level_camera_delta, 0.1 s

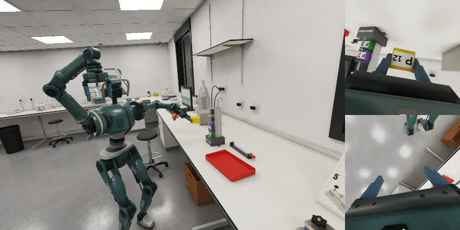R -376 71 812, 0 100 0, 53 0 85, 110. L 138 407 1416, 78 61 -16, 20 0 98, 56. Base. Camera 1463, -2 24 97, 100 9 0

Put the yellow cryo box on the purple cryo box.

R500500500 L498489448500489500488 B500500500
